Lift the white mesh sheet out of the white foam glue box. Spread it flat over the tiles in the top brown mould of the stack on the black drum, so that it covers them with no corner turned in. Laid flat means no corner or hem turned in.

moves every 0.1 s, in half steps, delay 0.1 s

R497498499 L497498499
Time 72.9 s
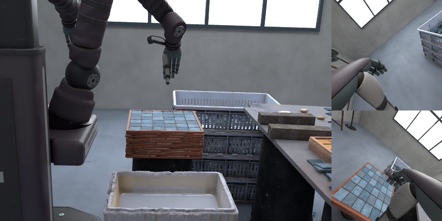C516 R505575624500600500497500600114t515476637i521609641m504609641r487610636l472611618e455474542 L395560691500600500503500400114t515524637i521391641m504391641r487390636l472389618e379487576

R497492499 L497492499
R497478499e500482500 L497478499e500482500
R499458498e500464500 L499460498e500464500
R499444498e500448500 L499444498e500448500
R499440498e500444500 L499442498e502444499
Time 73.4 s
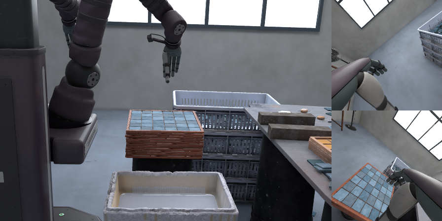C516 R505572624500600500497500600114t515476637i521609641m504609641r487610636l472611618e455472541 L395557691500600500503500400114t515524637i521391641m504391641r487390636l472389618e379485576

R497450499e503446503 L497450499e502446499
R497466499e503462503 L497466497e502462499
hold
hold
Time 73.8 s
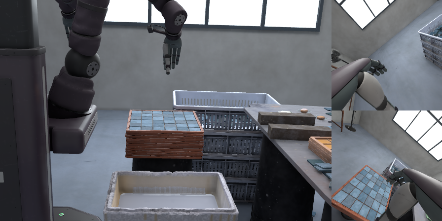C516 R505564624500600500497500600114t515476637i521609641m504609641r487610636l472611618e455464542 L395549691500600500503500400114t515524637i521391641m504391640r487390636l472389618e379476576

L499496498
hold
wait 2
R502502493500502500500t500509502i500489500m500489500r500489500l501493503 L503502491499504498500t500491502i500511500m500511500r500511500l501507503
R505508490499506498500t500511502i500488500m500488500r500488500l501490503 L508508481497510499500t500489502i500512500m500512500r500512500l501510503
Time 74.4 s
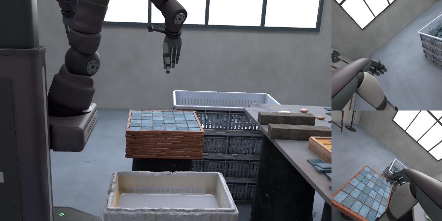C516 R505563624500600500497500600114t515476637i521609641m504609641r487610636l472611618e455463542 L395548691500600500503500400114t515524637i521391641m504391641r487390636l472389618e379475576

R513518481499512498500t500511502i500488500m500488500r500488500l500490502 L521518462497518497500t500489502i500512500m500512500r500512500l500510502
R519526473499518496500t500513500i500488500m500488500r500488500l500489500 L533528445494528495500t500487500i500512500m500512500r500512500l500511500
R526536464499524496500t500512500i500488500m500488500r500488500l500490499 L542538428492536494500t500488500i500512500m500512500r500512500l500510499
R530544457497528497500t500511500i500488500m500488500r500488500l500490499 L550546415489544493500t500489500i500512500m500512500r500512500l500510499
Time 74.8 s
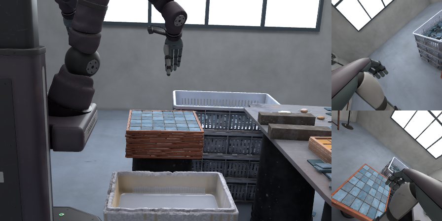C516 R507566622501600499502501600090t515489640i521594641m504594641r488595636l473598621e455463542 L398551686501600498495498400090t515511640i521406641m504406641r488405636l473402621e376473574

R532548454496532495500t500511500i500488500m500488500r500488500l500489500 L554550407487548492500t500489500i500512500m500512500r500512500l500511500
R535550453496532495500t500511500i500489500m500488500r500489500l500488500 L558550406487550492500t500489500i500511500m500511500r500511500l500512500
R535550453498532494500t500507500i500497499m500499499r500495500l500493500 L558550404486550490500t500493500i500503499m500501499r500505500l500507500
R535550453498532494500t500499500i500496500m500496500r500496500l500497500 L560550403489550491500t500501500i500504500m500504500r500504500l500503500
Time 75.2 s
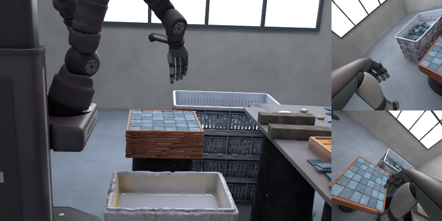C516 R512573616502600497518502598058t515505640i521578641m504578641r488579636l473583621e455463543 L407559673503600491470493405058t515495640i521422641m504422641r488421636l473417621e368469572

R535550453498532494500t500499500i500498500l500498500 L560552403489550491500t500501500i500502500l500502500
R535552453496534495500t500501500 L561552403487550492500t500499500
R535552453496534495500t500504500 L560552403486550490500t500496500
R535552453496534495500t500511499i500494499m500497499 L560552403486550490500t500489499i500506499m500503499
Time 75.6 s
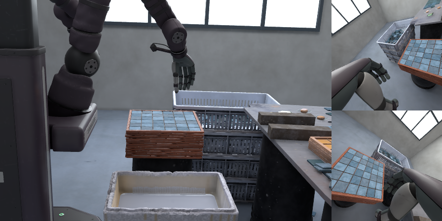C516 R518582609504600496535503594053t515506640i521575641m504575641r488575636l473578621e457463546 L417567657504599484445489417053t515494640i521425641m504425641r488425636l473422621e360467575

R535552453496532495500t500502500i500499500m500500499 L560552403486550490500t500498500i500501500m499500500
R535550453496532493500i500501500m500501500 L562550405486550490500i500499500m500499500
R535552453496532495500 L562552405487550492500
R535550453496532495500 L562552405487550492500
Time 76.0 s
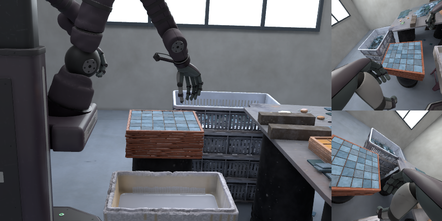C516 R524590601505600493552503585047t515511640i521573640m504574640r488575636l473578621e461464551 L427576642503597476424486436047t515489640i521427640m504426640r488425636l473422621e356468582

R535550453498532494500 L561554403487550492500
R535550453498532494500 L561554403486548490500e519536555
R535552453496532493500 L561552403486548490500e528540554
R537552452496532493500 L562552405486548490500
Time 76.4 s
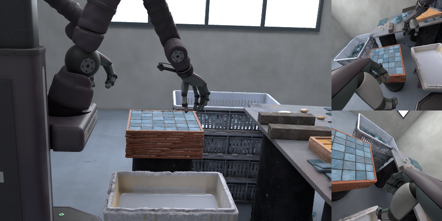C516 R530598594506599490566503575049t515510640i521574640m504575640r488575636l473578621e467466556 L437585627499595469409486460050t515490640i521426640m504425640r488425636l473422621e358473590

R537552452496532495500 L561552403486550490500
R535552453496534495500 L561554403486550490500
R535552453496534495500 L561554403488550489500
R534552454496532495500 L563554402489548491500
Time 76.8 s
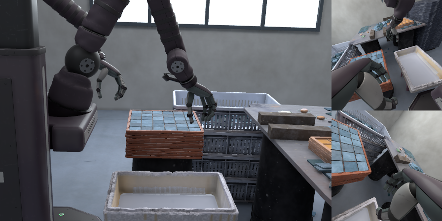C516 R536607587507599487579503562049t515510640i521574640m504575640r488575636l473578621e475471560 L447593611495593463401489487050t515490640i521426640m504425640r488425636l473422621e363480599

R530554455499532496500 L563560407491544490500
R521558460501532496500 L564568410493538492500
R510564465504530499500 L566582418498526492500
R497572470506530500500 L566594422500516494500
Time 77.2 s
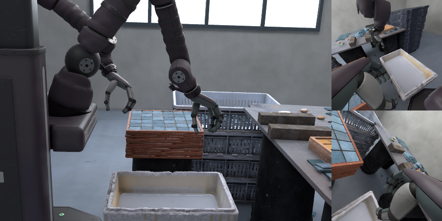C516 R542616580507599485588501547049t515510640i521574640m504575640r488575636l473578621e484476564 L457602597489591460401494513050t515490640i521426640m504425640r488425636l473422621e373491606

R489576472511528501500e566556508 L567604428505508494500
R481580474513528500500e566562504 L569610432506504494500
R478582478513528500500e566566502 L569614434508502493500
R476582478513528500500e566572502 L567616435508500493500
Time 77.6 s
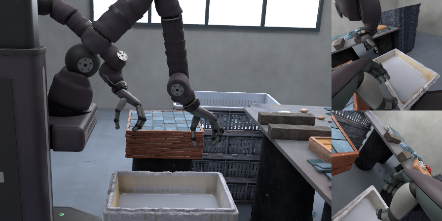C516 R541628576504599488595500532049t515510640i521574640m504575640r488575636l473578621e493485566 L468618585488592462402496520050t515490640i521426640m504425640r488425636l473422621e386503606

R476582478513528502500e563574501 L567616435510498493500
R476580478513528502500e560578498 L568614436510498493500
R479576479513526502500e553576496 L563608440510500493500
R479568481511524501500e546570494 L555596449509500495500
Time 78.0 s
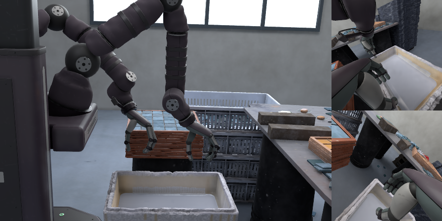C516 R537641573502600495599499517049t515510640i521574640m504575640r488575636l473578621e503496566 L479637575491594466402498520050t515490640i521426640m504425640r488425636l473422621e399517603

R483552486508518499500 L542574459507500496500
R488536489504512501500 L531550471
L517528482
R497508497502504499500
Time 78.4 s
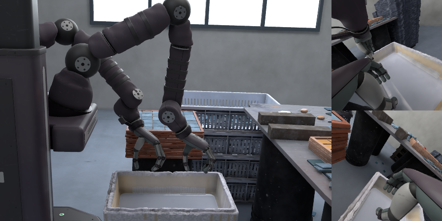C516 R535651570501600500600499506049t515510640i521574640m504575640r488575636l473578621e509505566 L487650569493595469402499521050t515490640i521426640m504425640r488425636l473422621e408528597

L501504496
hold
R497498499500500500500
hold
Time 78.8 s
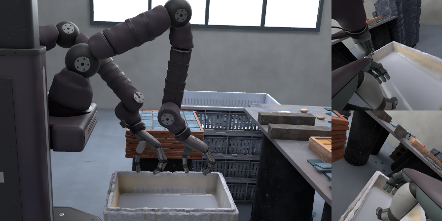C516 R534652570501600500600499504049t515510640i521574640m504575640r488575636l473578621e510507565 L488652568493595470402500520050t515490640i521426640m504425640r488425636l473422621e409530596

hold
R500498500
hold
L498496501
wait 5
Le505498490
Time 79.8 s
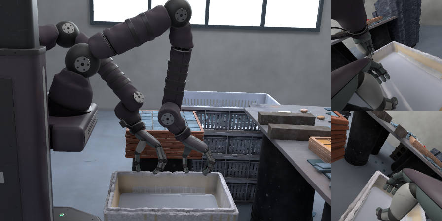C516 R534652570501600500600499504049t515510640i521574640m504575640r488575636l473578621e510506566 L488652568494595470402500520050t515490640i521426640m504425640r488425636l473422621e409530596

hold
R497504499 L499504498502500499500e511500482
R497512499 L499512496506500498500
R497528499 L498528494510500497500
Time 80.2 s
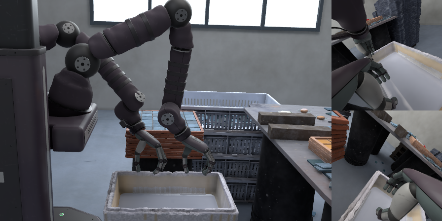C516 R534652570501600500600499504049t515510640i521574640m504575640r488575636l473578621e510507566 L488652568494595470402500520050t515490640i521426640m504425640r488425636l473422621e409530595

R500544500 L498544492517500495500
R500562500 L499562490523500495500
R499576498 L498576488527500493500
R499582498 L498582488530498495500
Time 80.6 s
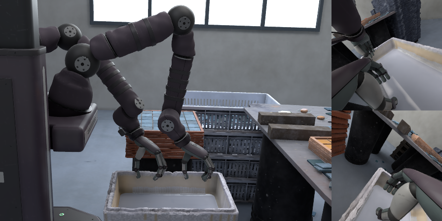C516 R535660570501600500600499504049t515510640i521574640m504575640r488575636l473578621e513513566 L488659567496598479402500520050t515490640i521426640m504425640r488425636l473422621e412532592

R497582499500500500500e529588497 L498582488529498493500
R498574501 L499574490525500494500
R498562501 L498564492522500495500
R498548501 L499548496
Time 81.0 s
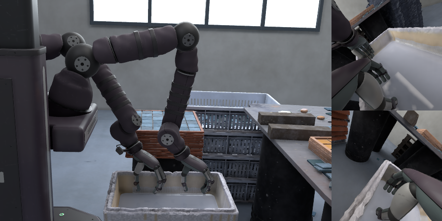C516 R534672570500600500600500504049t515510640i521574640m504575640r488575636l473578621e518526567 L488672566499600494402500520050t515490640i521426640m504425640r488425636l473422621e416539585

R499534498 L499534496508500498500
R499522498 L498522501
R499512498 L500512500
L498506501
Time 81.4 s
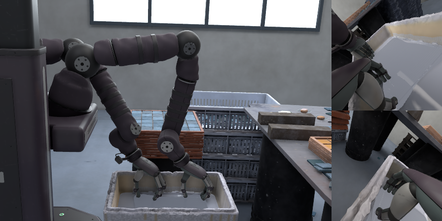C516 R534678570500600500600500504050t515510640i521574640m504575640r488575636l473578621e519533567 L488678566500600498402500520050t515490640i521426640m504425640r488425636l473422621e418544581

hold
R498504501 L497504499
hold
hold
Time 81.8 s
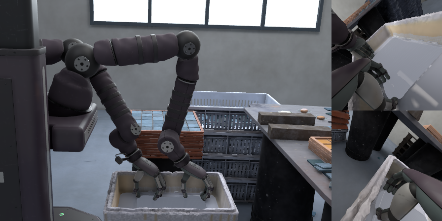C516 R534678570500600500600500504050t515510640i521574640m504575640r488575636l473578621e519533567 L489678566500600498402500520050t515491640i521426640m504425640r488425636l473422621e418545581

hold
hold
hold
Lm500501501
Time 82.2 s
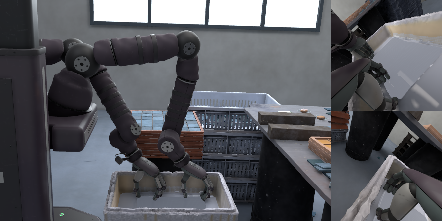C516 R534678570500600500600500504050t515510640i521574640m504575640r488575636l473578621e519533567 L489678566500600498402500520050t515491640i521426640m504425640r488425636l473422621e418545581

Lt499500500
Li500499501
hold
Ri500501501
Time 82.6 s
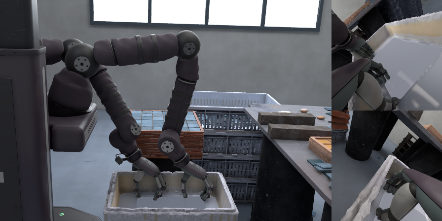C516 R534678570500600500600500504050t515509640i521574640m504575640r488575636l473578621e519533567 L489678566500600499402500520050t515491640i521426641m504426641r488425636l473422621e418545581

Lm499499500
hold
Lt500499500i500499500
Lm500499500
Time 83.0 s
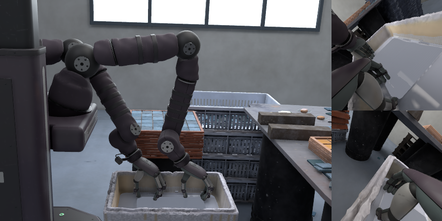C516 R535678570500600500600500504050t515509640i521574641m504575640r488575636l473578621e519533567 L489678566500600498402501520050t515491640i521426641m503426641r488425636l473422621e418545582

hold
hold
Lm501500500
hold
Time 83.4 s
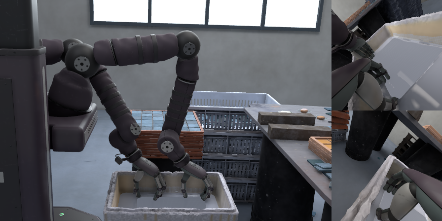C516 R535678570500600500600500504050t515509640i521574641m504575640r488575636l473578621e519533567 L489678566500600498402500520050t515491640i521425641m503425641r488425636l473422621e418545581

Ri501502500
Li501500500
hold
hold
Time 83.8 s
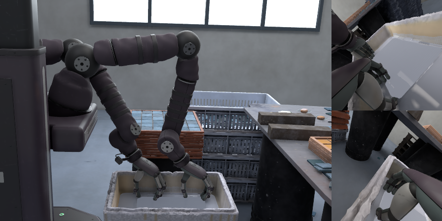C516 R534678570500600500600500504050t515509640i521574641m504575640r488575636l473578621e519533567 L489678566500600498402500520050t515491640i521425641m504425640r488425636l473422621e418545581

hold
Ri500502500 Li499500500
hold
Lt501499500m499500500
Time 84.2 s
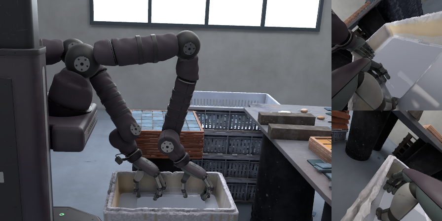C516 R534678570500600500600500504050t515509640i522575640m504575640r488575636l473578621e519533567 L489678566500600498402500520050t515491640i521425640m504425640r488425636l473422621e418545581

Ri499501500
hold
Ri499500500
hold
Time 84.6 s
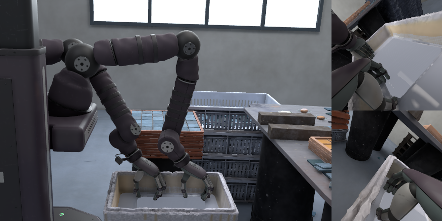C516 R534678570500600500600500504050t515510640i521575640m504575640r488575636l473578621e519533567 L489678566500600498402500520050t515491639i521425640m504426640r488425636l473422621e418545581

hold
Ri501500500 Li501501500
hold
Ri501499501 Lm501500500
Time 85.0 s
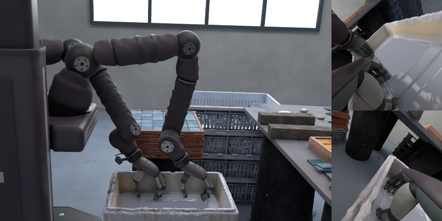C516 R534678570500600500600500504050t515510640i521575640m504575640r488575636l473578621e519533567 L489678566500600498402500520050t515491639i521426640m504426640r488425636l473422621e418545581

hold
hold
Le500512506
hold
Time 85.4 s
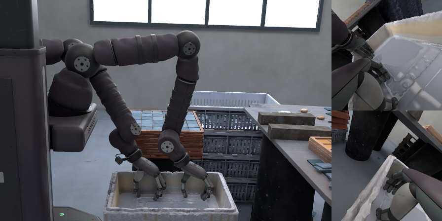C516 R535678570500600500600500504050t515509640i521574641m504575640r488575636l473578621e519533567 L489678566500600499402500520050t515491639i522426640m504426640r488425636l473422621e418545581

R494504500t500505500i500494500m500495500r500495500l500495500 Lt500495500i499505500m500505500r500505500l500505500
R487504500 L493504498
R479504498i500494500m500495500r500495500l500495500 L489504497r500505500l500505500
R472504498i500494500m500495500r500495500l500495500 L487504498i500505500m499505500r500505500l500505500
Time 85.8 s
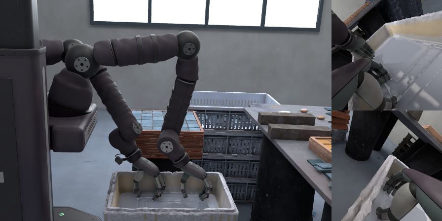C516 R534678570500600500600499504043t515511640i521569641m504570640r488571636l473574621e519533567 L488678566500600498402500520043t515488639i521429640m505430640r488429636l473426621e418545582

R468504498t500502500i500494500m500495500r500495500l500495500 L486504496r500505500l500505500
R468504500t500503500i500494500m500495500r500495500l500495500 L486504494t500497500i500505500m500505500r500505500l500505500
R468504500t500504500i500494500m500495500r500495500l500495500 L486504494t500496500i500505500m500505500r500505500l500505500
R470504499t500504500i500494500m500495500r500495500l500495500 L488504495m500505500r500505500l500505500e497506509
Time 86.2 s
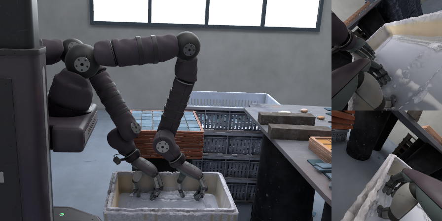C516 R530678570501600500600499504033t515515639i521563641m504564640r488565636l473568621e519534567 L487678566500600499402501520035t514484639i521433640m504435640r488435636l473432621e417545584

R472504498t500504500i500494500m500495500r500495500l500495500 L491504497t501496500i500505500m500505500r500505500l500505500e499510509
R479504498t500504500i500494500m500495500r500495500l500495500 L495504497t501496500i500505500m500505500r500505500l500505500
R483504499t500504500i500495500m500495500r500495500l500495500 L499504496t501496500m500505500r500505500l500505500
R485502500t500503500i500495500m500495500r500495500l500495500 L503504497t501496500i500505500m500505500r500505500l500505500
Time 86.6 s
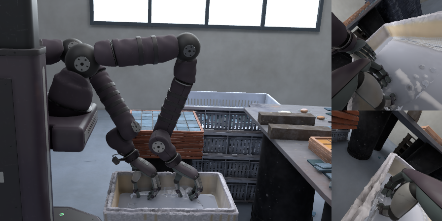C516 R526678570501600500600499504020t515521639i521555641m504558640r488558636l473561621e519535567 L486678565500600498402501520026t515481639i521438641m504442640r488442636l473439621e417545585

R487502500t500503501i500495500m500495500r500495500l500495500 L505504496t500495500i500505500m500505500r500505500l500505500
R487502500t500503501i500495500m500495500r500495500l500495500 L505504496t500495500i500505500m500505500r500505500l500505500
R487502500t500504500i500495500m500495500r500495500l500495500 L505502496t500495500i500505500m500505500r500505500l500505500
R487502500499500504500t500505500i500495500m500495500r500495500l500495500 L505502496t500495500i500505500m500505500r500505500l500505500
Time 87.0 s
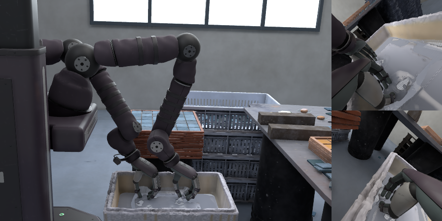C516 R525678570501600500600499504010t515526640i521550641m504552641r488552636l473555621e519535568 L487678565500600498402500520017t515478640i521443641m504448640r488448636l473445621e417545584

R489502499500500506500t500505500i499494500m500495500r500495500l500495500 L505502496t500495500i500505500m500505500r500505500l500505500
R489500499501500508500i500495500m500495500r500495500l500495500 L507502496t500494500i500505500m500505500r500505500l500505500
R491500499501500508500t501506500i500496500m500494500r500495500l500495500 L505502496t500494500i500505500m500505500r500505500l500505500
R492502501499500509500t501507499m500494499r500496500l500495500 L503502497t500494500i500505500m500505500r500504500l500505500
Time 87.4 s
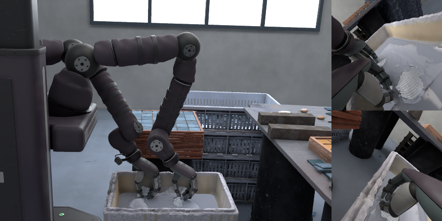C516 R523678570498600500600502504002t514528640i521544641m504547641r487545636l473549621e519535568 L489678565500600498402500520006t515473640i521449641m504455640r487454636l473451621e418545582

R496500499499500509500t502511498i499494498m500496498 L501500497t500493500i500505500
R496496499t502524493i497488494m501493496 L500496500497500499500t500493500i500506500
R497488499t504534486i496482490m501489493 L498488501496500499500t500493500i500506500
R498476501t504535486e497476490 L498476501493500498500t500492499
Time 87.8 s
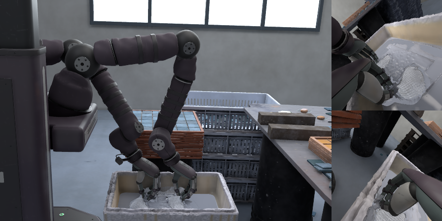C516 R523678569494600500600506504000t514531640i521543641m504546642r487542636l473544621e519533568 L489678565500600498402500520000t515468641i521454641m504457641r487458636l473456621e418545582

R498462501i497481489e494464494 L498462501489500499500t500494498i500503498
R498450501e490452495 L499450503485500499500t501481494i498510495m501505498
R498444501m501490495 L498444507480498498500t503470488i497516491m501508495
R499446503 L498448507480498498500t504464484i496520489m501510494
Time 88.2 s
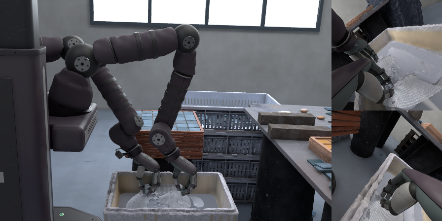C516 R523672570493600500600507504000t514534639i521544642m504544640r487542636l473544621e518528567 L489672565501600492402502520000t515466640i521454642m504457641r487458636l473456621e416542586

R499456503 L499456504482498497500
R498472501 L499472503489500499500
Lt503469486
Li493519490
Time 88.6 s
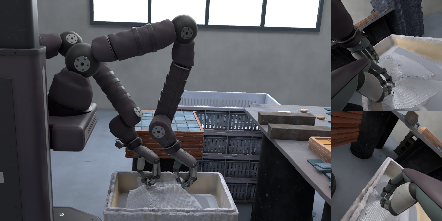C516 R523666570493600500600507504000t514534639i521544642m505544640r487542636l473544621e516520567 L489666565502599484402505518000t514456637i525456641m504460640r487458636l473456621e412539593

Lt504476488
R500498500
hold
hold
